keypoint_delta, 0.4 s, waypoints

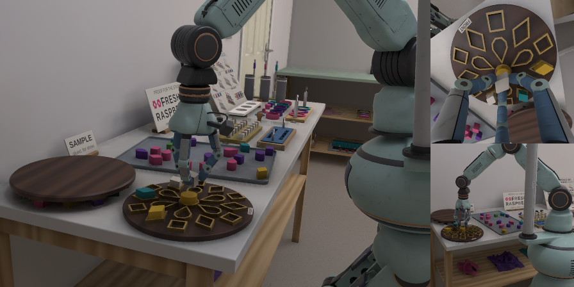R -32 287 778, 0 100 1, -97 1 -25, 24, tips 0 -20 147, 18 10 147, -17 10 147. Base. Camera 365, 1 27 96, 100 -5 0

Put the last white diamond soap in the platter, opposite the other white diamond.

R526509428485500498515500500t500506498i494496498m506495497 B500500500
